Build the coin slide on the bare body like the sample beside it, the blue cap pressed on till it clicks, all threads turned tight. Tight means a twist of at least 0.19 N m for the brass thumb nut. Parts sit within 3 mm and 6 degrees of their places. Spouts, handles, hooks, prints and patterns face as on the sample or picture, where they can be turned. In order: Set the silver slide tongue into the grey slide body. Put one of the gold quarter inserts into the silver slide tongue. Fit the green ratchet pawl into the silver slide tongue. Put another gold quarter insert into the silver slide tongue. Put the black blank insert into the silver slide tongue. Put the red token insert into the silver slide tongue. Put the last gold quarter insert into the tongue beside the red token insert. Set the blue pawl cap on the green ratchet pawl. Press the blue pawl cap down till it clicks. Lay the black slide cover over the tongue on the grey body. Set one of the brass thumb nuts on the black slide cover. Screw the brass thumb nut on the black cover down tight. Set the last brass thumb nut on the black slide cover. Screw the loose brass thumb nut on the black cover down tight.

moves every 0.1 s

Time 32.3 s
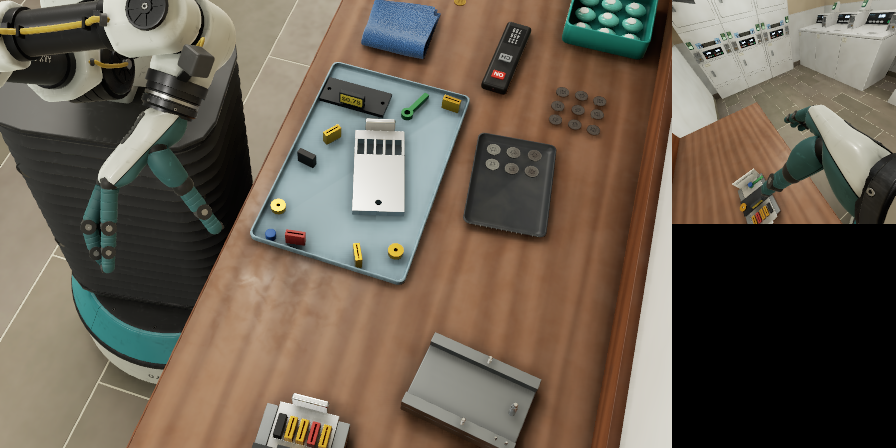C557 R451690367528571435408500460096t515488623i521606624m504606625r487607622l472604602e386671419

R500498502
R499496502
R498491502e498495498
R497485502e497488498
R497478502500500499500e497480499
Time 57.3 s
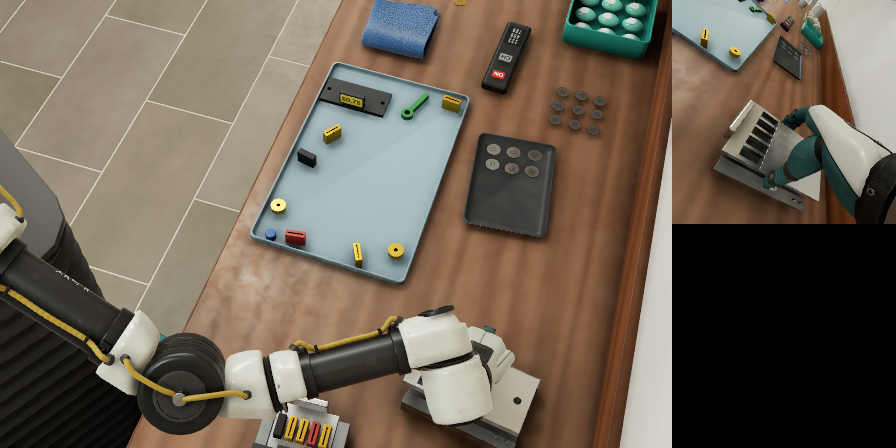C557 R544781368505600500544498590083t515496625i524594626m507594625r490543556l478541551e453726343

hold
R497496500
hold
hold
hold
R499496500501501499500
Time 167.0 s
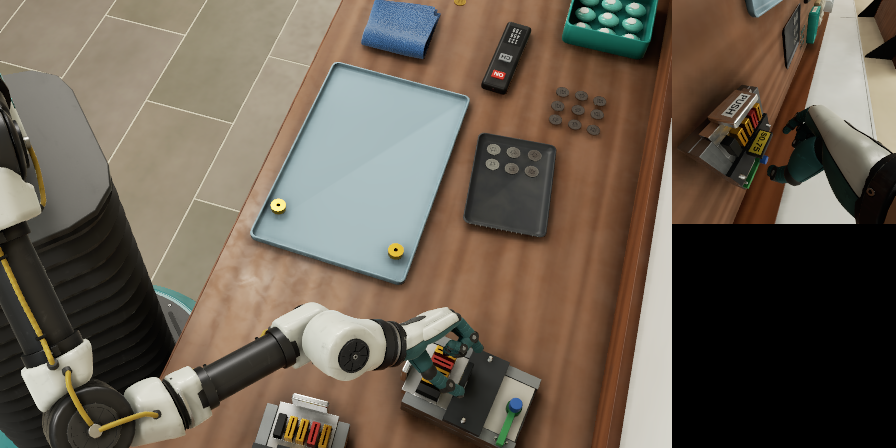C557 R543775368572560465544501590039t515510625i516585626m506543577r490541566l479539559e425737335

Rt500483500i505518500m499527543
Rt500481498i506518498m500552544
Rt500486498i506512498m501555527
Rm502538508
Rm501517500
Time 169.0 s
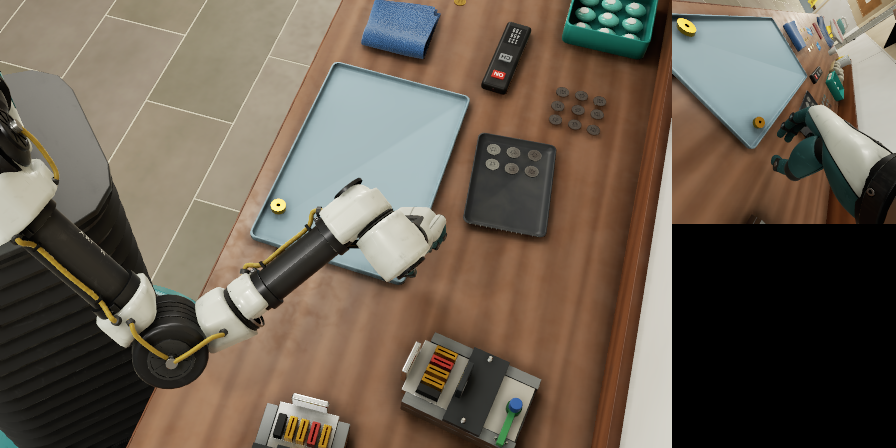C557 R526778416518598497515500599030t516525624i524570625m506570625r490540566l478539559e443749367

R487513539503493517500t500511498i499495499m500495499r500500498l501501498
R490521531502494514500t500498500i500500501m500500501r500499500l501500500
R493525521501496510500r500499501
R495517510i501503501
Rm500501500
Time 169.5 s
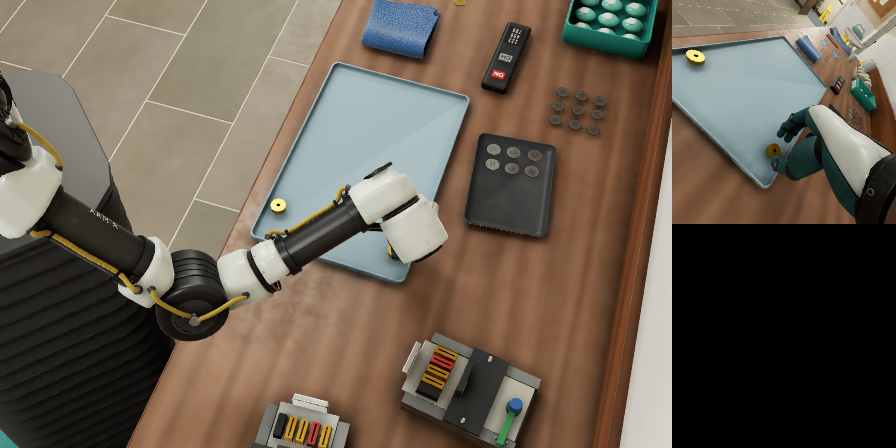C557 R522788428500600500507500600032t515524624i524571626m506570626r490540566l479539559e448751384

hold
hold
R499498500500500500500
R500502501
R500507501
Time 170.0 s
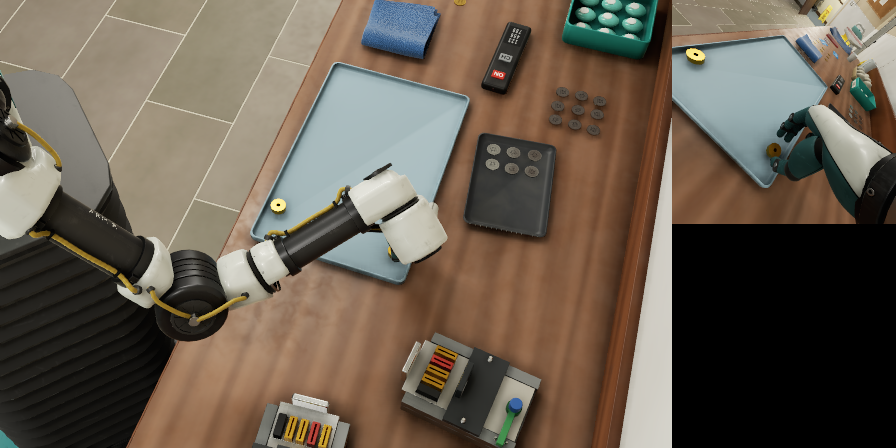C557 R522789428500600500508500600032t515523624i524571626m506570625r490540566l479539559e447751384

R499511500t500505500i500493500m500495500
R498512500
R498509500t500505500i500493500m500495500
Rt500504500i500493500m500495500
Rt500504500i500495500m500495500
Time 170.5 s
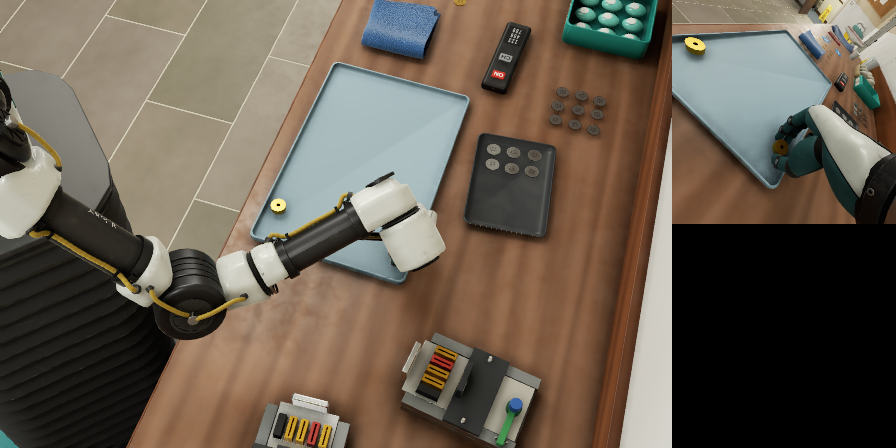C557 R522794428500600500508500600020t515528625i524562626m506564626r490540566l479539559e447752385

Rt500499500i499499499m500495500
Rt500505499i499496499m500499499
Rt501513497i499493498m500497498r500501498l500500498
R499499501t501519494i499490497m499494497r500500497
Rt502518494m499493497r500500497l501500497
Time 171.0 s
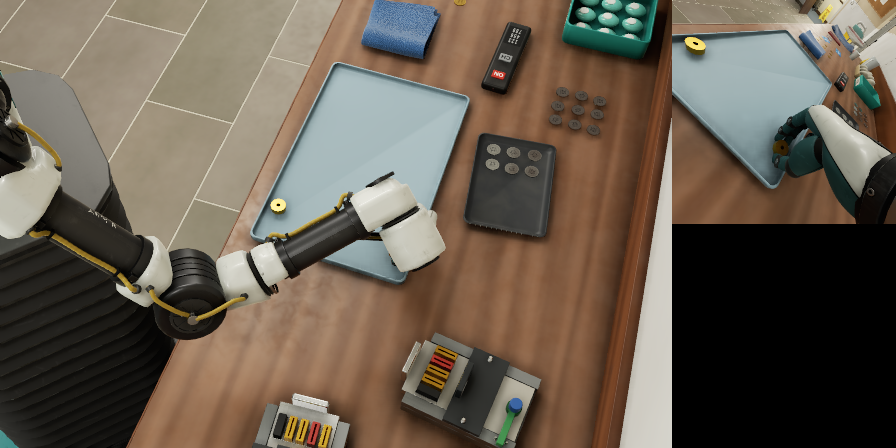C557 R522794428500600500508500600017t515530624i525561626m506563625r490540564l479539557e447752385

Rt502518495i498489497m499491497r500500497
R499496499500501500500r500500497l501501498
R500484495500502500500r500500497l500500498
R503471488500503499500t503518494r500500497l500500498
R506466474500506499500
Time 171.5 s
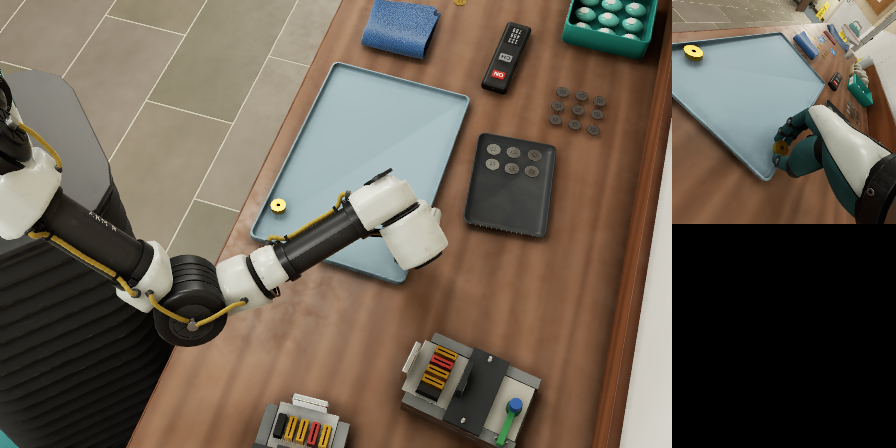C557 R523787424500600500511500599017t515529624i525560626m506562625r490540560l479540554e447751382

R509470462500510500500r500501497l500501498
R511476454500512500500
R512480452500512500500
R512484451500512500500t503518495r500501499l500501499
R513487451500513500500
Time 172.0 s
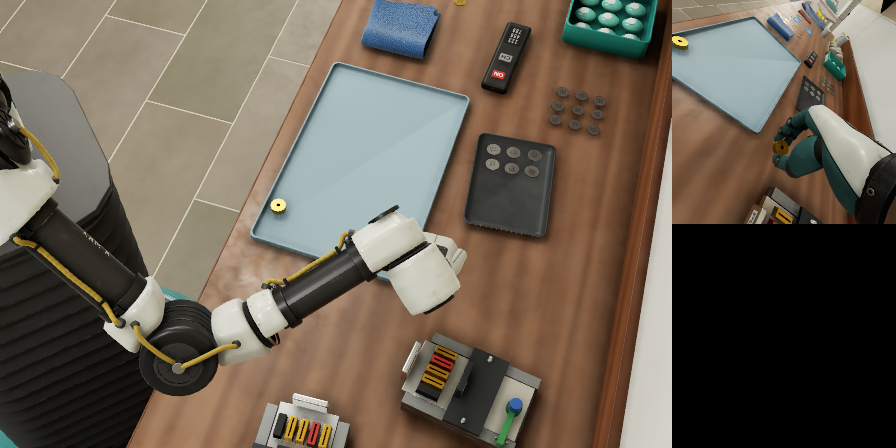C557 R530777400500600500531500595017t515529624i525560626m506562625r490541557l478541552e448742361

R513489450500513500500
R513490449500513500500r499501499l500501499
R512491450500513500500
R512492450500513500500
R513491450499513499500
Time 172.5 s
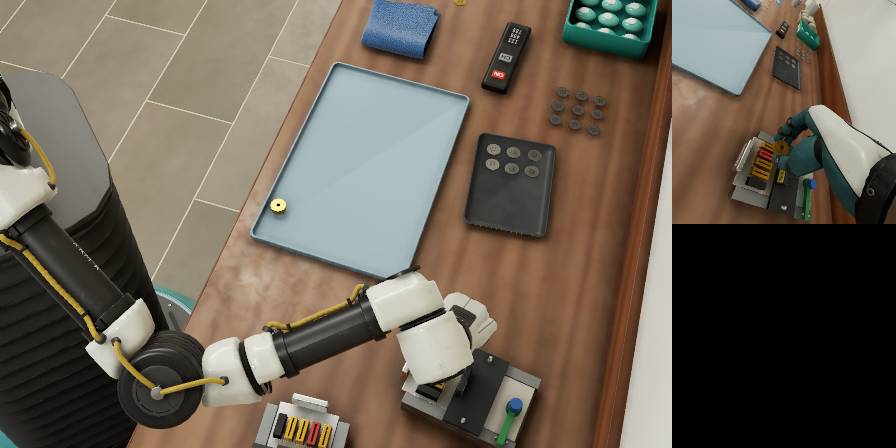C557 R537773374500600500553500585017t515529624i525560626m506562625r490542556l478542551e448730346

R513492450499512499500
R512496450499512500500
R511502455500512500500
R506515471500508500500
R501524489
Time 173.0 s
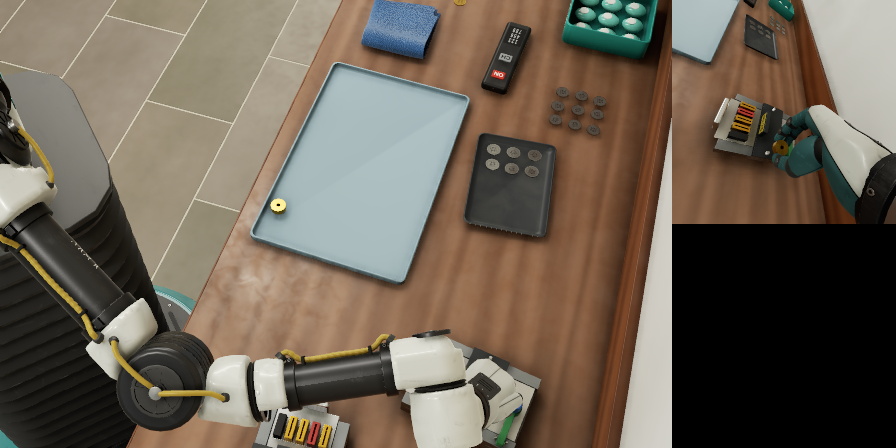C557 R543776353500600501567500574017t515529624i525560626m506562625r490542556l478542551e449724344

R499519500
R499506502
hold
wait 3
R498497501
hold
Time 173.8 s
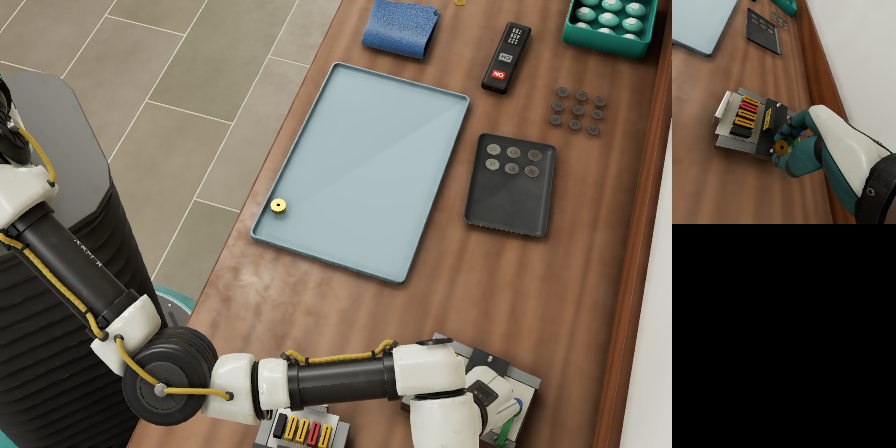C557 R543780353500600500567500574017t515529624i525560626m506562625r490542556l478542551e450726346

hold
hold
R497498501
R496500501
R497502501i497489496r500501499
R498503501
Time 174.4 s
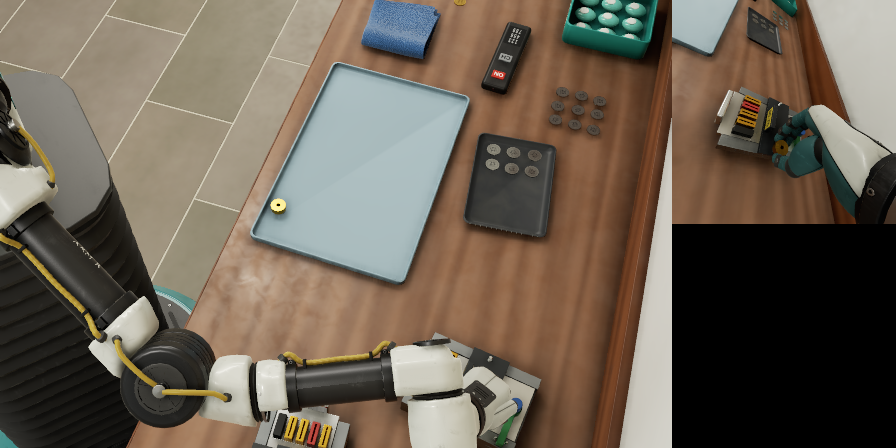C557 R543781353500600500567500574017t515529624i524560626m506562625r490542556l478542551e449727345

R498504501
R498504501
R498504501
R498502501
hold
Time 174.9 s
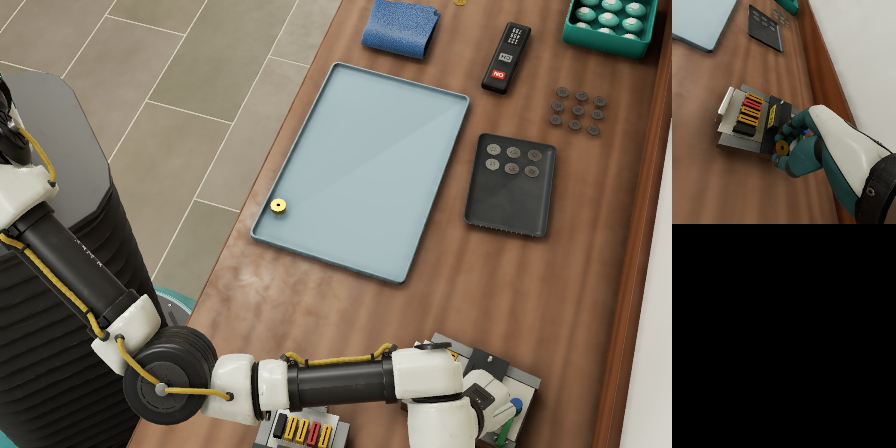C557 R543783354500600500567500574017t515529624i524560626m505562625r490543556l478542551e450728347

hold
R499499500499514500500
R499500499499529500500
R499499499499536500500
R499499500500536499500
